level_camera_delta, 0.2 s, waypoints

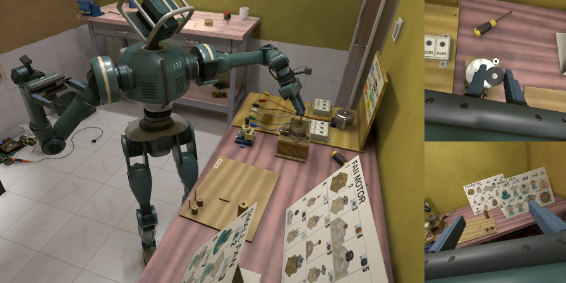R -427 424 826, 85 7 -53, -53 2 -85, 110. L 369 581 1060, 50 82 -28, -48 -1 -88, 31. Base. Camera 804, 2 57 82, 100 -3 0

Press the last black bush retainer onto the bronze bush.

R500500500 L512517515500499500492
